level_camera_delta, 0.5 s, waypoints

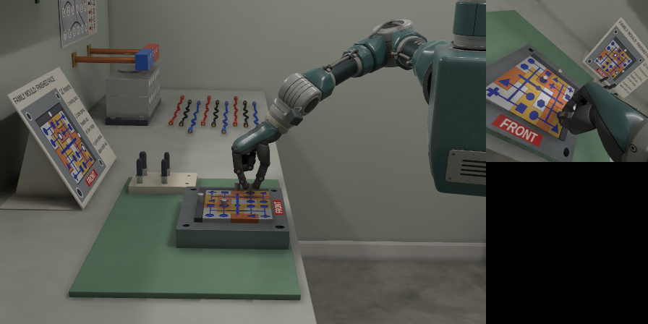R 24 447 1336, 1 100 1, -100 1 -1, 2, tips 15 33 125, 16 56 126, 7 45 66, -10 41 59, -21 41 53. Base. Camera 1382, 1 29 96, 100 -2 0

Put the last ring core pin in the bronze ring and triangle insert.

R500509500500500501498t500507498i501494498m500500499r500500500l500501499 B500500500
